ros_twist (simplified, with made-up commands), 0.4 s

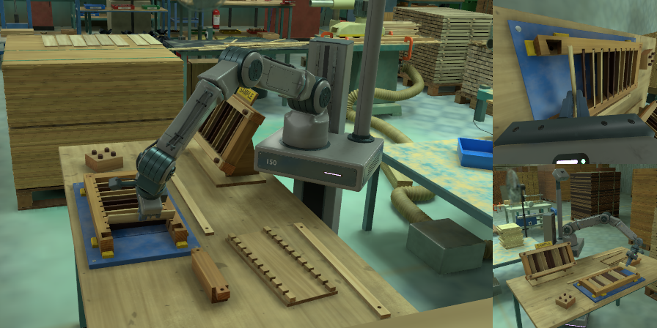R 617 -245 102, -37 -45 -81, -58 -57 58, 6. Base. Camera 1730 534 754, -86 -38 -35, -42 91 4

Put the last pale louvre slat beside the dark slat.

twist: {linear: {x: -0.012, y: -0.011, z: -0.023}, angular: {x: 0.00, y: -0.02, z: 0.00}}
gripper: {position: 0.000}
cmd_vel: {linear: {x: 0.000, y: 0.000}, angular: {z: 0.000}}
